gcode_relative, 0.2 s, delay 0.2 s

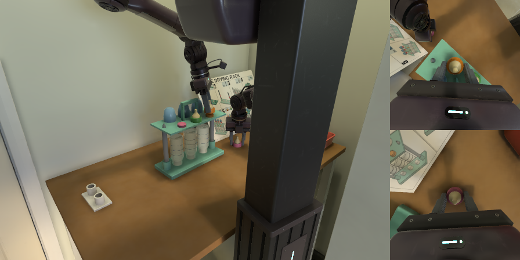R 394 -287 17, 12 -8 -99, -57 -82 0, 41. L 364 -111 228, -16 -18 -97, -76 64 0, 42. Base. Camera -421 394 556, 79 -45 -41, -50 -87 -1

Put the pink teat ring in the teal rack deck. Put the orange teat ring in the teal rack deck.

T1 G91 G1 X0.0 Y0.0 Z0.0 A0.0 B0.0 C0.0 S31.5
T2 G91 G1 X0.4 Y0.3 Z-2.4 A0.0 B0.0 C0.0 S31.1
